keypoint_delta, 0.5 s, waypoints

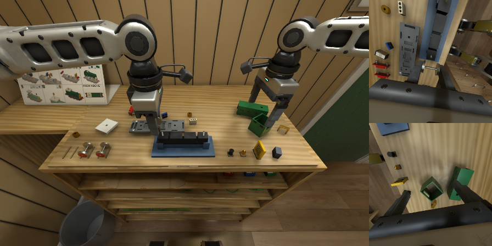R 244 283 342, 0 100 -1, -6 1 100, 110. L -80 272 267, 0 100 0, 1 0 -100, 40. Base. Head 0 45. Camera 391, 0 71 71, 100 0 0

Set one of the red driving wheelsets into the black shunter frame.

R521507504494501501508500501 L533504501501500507502500495 B500500500
